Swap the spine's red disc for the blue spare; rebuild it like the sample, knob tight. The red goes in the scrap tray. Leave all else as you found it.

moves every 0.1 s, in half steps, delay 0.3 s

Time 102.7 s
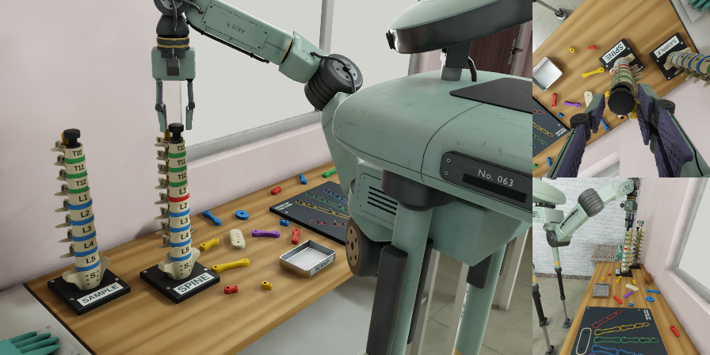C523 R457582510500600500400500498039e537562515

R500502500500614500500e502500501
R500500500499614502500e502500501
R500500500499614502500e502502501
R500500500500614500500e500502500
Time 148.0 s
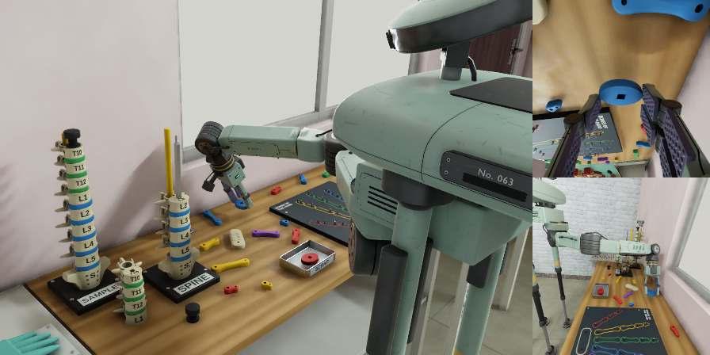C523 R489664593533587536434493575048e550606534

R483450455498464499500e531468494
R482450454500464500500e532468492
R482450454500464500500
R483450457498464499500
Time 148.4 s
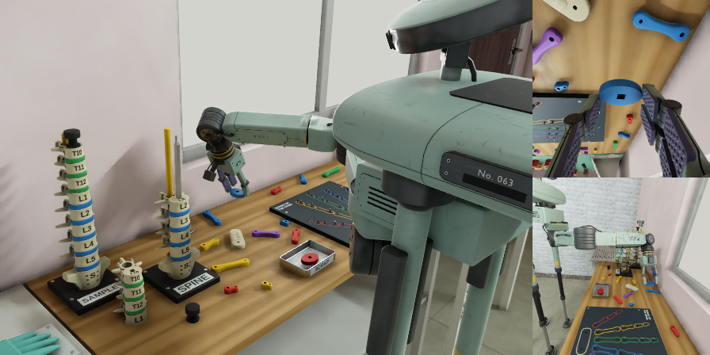C523 R486652585524587543419493558048e557599533

R483452457498464499500
R483452457500464500500
R482450454500462500500
R482450454498464499500
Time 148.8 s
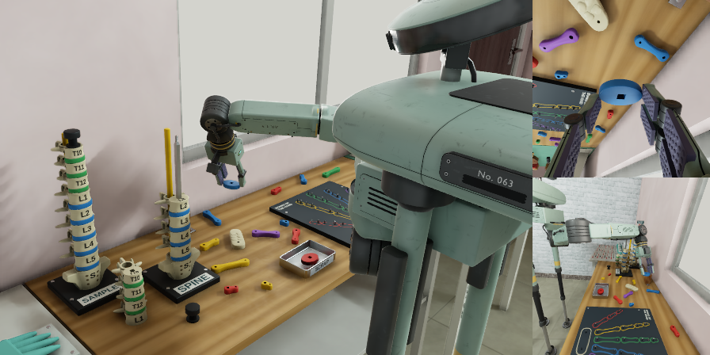C523 R482641576512587547406494535048e563592531

R482450454498462499500
R483452455500464500500
R483450455500464500500
R482450454500464500500
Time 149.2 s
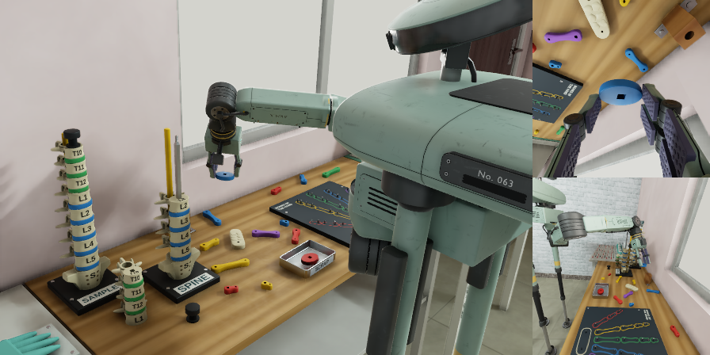C523 R478631566499587549400494508048e568587529

R481452456498464499500
R482450454498462499500e508498498
R483452455500464500500
R483448455500464500500
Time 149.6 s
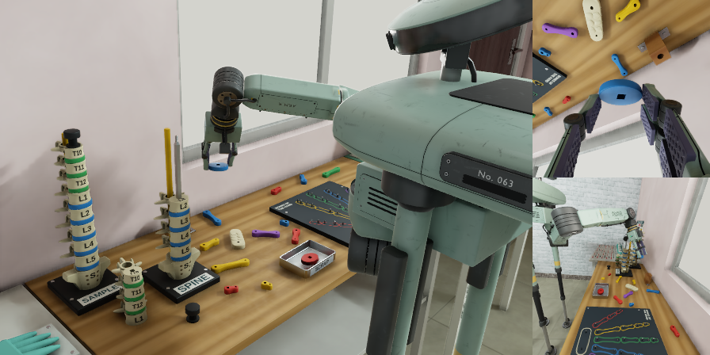C523 R474620556485587547402494480048e572584527

R483446457500464500500
R483438459497462501500
R485430465499462502500
R489422469500464500500
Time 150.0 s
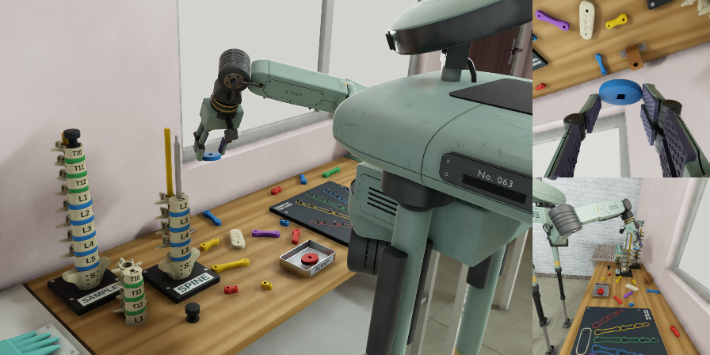C523 R471609546474587541411494455048e573582526

R488416471500464500500
R488420468500466500500
R484428462500470500500
R479446450500478500500
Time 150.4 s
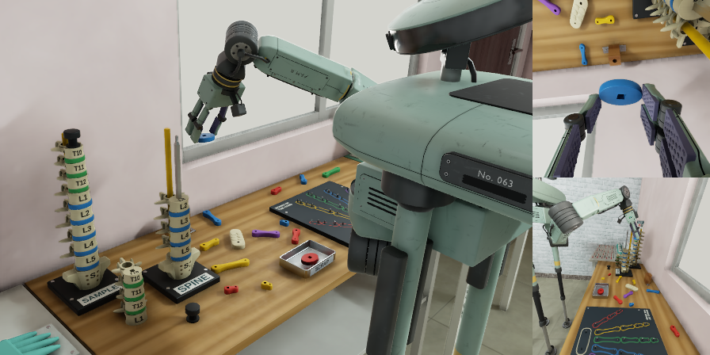C523 R468596540464587533424494435048e572580525

R475466437500486500500
R472484426500492500500
R471498423
R474506434
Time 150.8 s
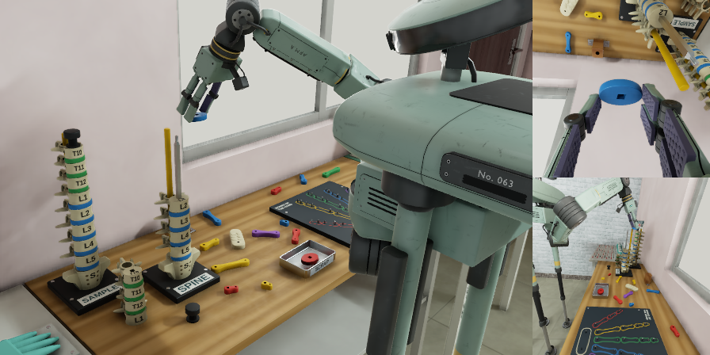C523 R464580530458587524441494420048e567575524

R480512448
R487514466
R493514480
R495510488
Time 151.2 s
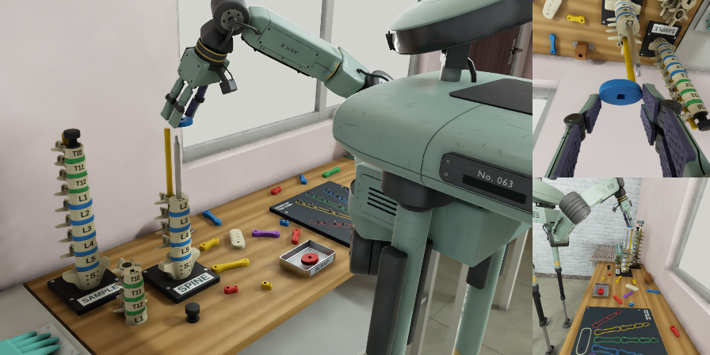C523 R458580515457587524442494418048e561570522

R497506494
R499502497
hold
hold
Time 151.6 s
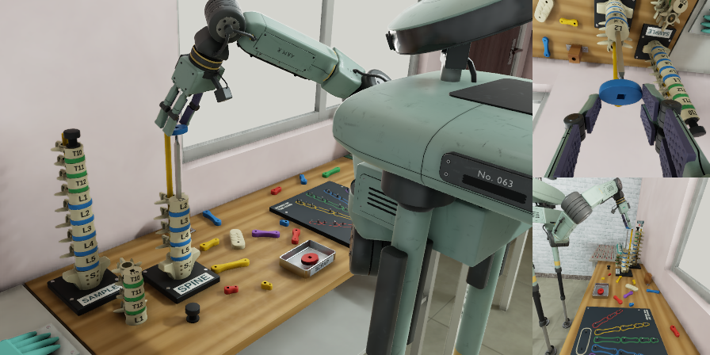C523 R457582511457587523443494418048e559570522

R500500500
hold
R500502500
R500506500
R500512500
R500516500
R500520500
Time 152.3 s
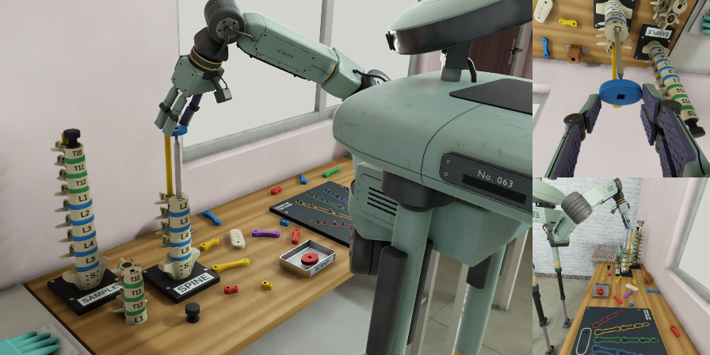C523 R457583510457587523443494418048e559570522

R500524500
R500526500
R500530500
R500538500
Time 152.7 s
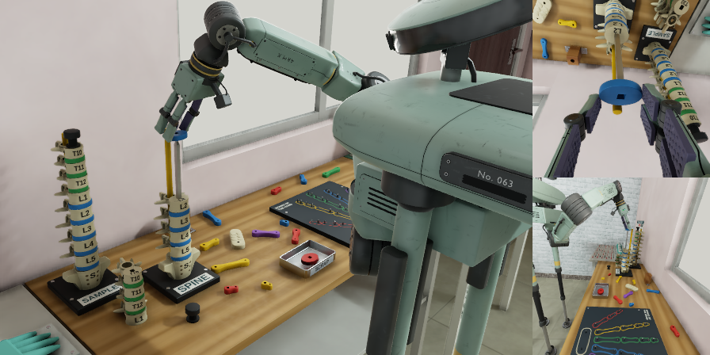C523 R457586510457587523443494418048e560572523

R500548500
R500558500
R500562500
R500566500
